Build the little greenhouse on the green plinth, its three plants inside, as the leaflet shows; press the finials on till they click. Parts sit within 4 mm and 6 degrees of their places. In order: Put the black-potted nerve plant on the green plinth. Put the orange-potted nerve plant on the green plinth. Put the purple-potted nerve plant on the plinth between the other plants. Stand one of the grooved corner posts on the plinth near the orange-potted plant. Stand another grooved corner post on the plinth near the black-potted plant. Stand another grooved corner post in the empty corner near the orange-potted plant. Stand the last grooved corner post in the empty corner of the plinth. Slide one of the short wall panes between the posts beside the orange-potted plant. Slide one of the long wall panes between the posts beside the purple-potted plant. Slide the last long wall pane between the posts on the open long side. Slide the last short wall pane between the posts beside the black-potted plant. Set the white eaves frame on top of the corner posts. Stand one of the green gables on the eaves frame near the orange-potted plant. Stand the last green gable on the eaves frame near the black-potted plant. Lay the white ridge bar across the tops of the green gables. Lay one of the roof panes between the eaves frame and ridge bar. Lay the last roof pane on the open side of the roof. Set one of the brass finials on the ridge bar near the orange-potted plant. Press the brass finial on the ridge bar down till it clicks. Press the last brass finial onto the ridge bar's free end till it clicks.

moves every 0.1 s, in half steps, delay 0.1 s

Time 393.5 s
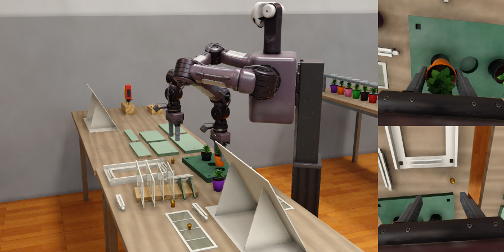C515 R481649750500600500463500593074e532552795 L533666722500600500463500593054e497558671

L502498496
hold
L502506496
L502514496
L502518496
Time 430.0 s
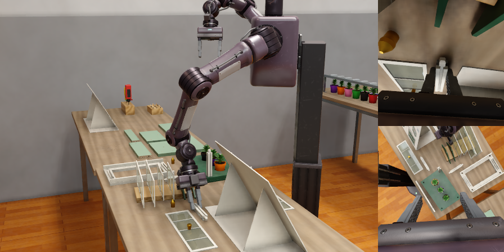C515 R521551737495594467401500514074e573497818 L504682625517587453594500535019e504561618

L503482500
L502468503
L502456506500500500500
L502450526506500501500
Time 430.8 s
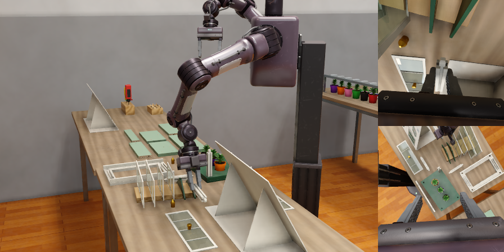C515 R521551737495594467401500514074e573497818 L504665642512594467594500535019e504551610

L500460602534498512500
L502462603535498514500
L501464606537500513500
L500466604537500513500
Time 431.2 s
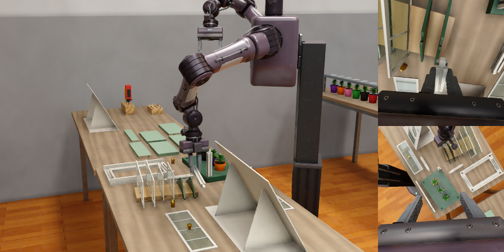C515 R521551737495594467401500514074e573497818 L504657663504599490594500535019e504548607

L500466604535500514500e500498500
L501466606535500514500e496498505
L500468607535498514500
L500470607535498514500
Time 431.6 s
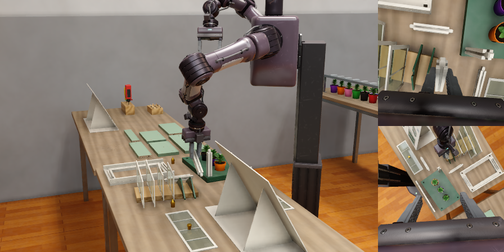C515 R521551737495594467401500514074e573497818 L504650686493598517593500535019e504548607

L498472608535500514500
L497476607535500514500e497524517
L495478608538500514500e497524522
L492480608536500515500e496528528
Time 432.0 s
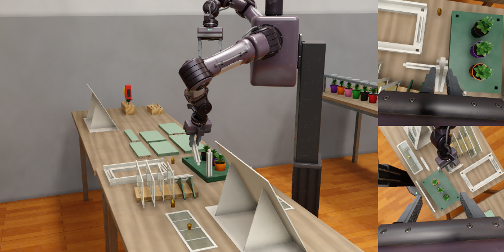C515 R521551737495594467401500514074e573497818 L503644711483589543593500536019e504552610

L494482606535500514500e497536537
L491488609536500515500e498542544
L490494607536500515500e500546554
L487500604535500514500e504548562
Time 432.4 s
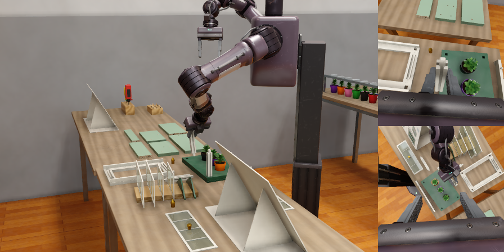C515 R521551737495594467401500514074e573497818 L501641735475572565593500536019e503560618

L485508601532500513500e509552570
L485520588527498513500e513550572
L487528570519498509500
L490534547511500504500
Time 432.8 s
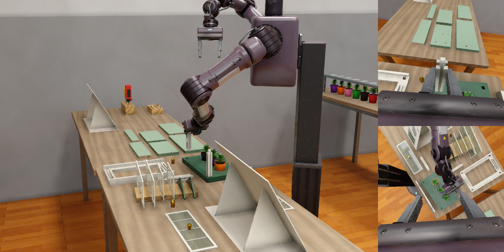C515 R521551737495594467401500514074e573497818 L497644757468553579593500537019e505570633

L496536525
L499534508
L500526500
L502516496
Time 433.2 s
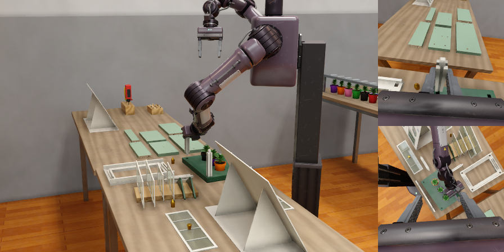C515 R522551737495594467401500514074e573497818 L495652762468550580593500537019e509577641

hold
L502500499501500502500
hold
hold
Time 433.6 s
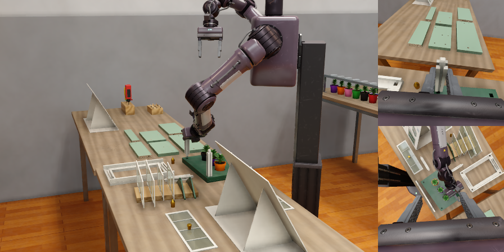C515 R521551737495594466401500514074e573497818 L496653762467550580593500537019e509578642

L502502496
L502506493
L501508494
L500508497
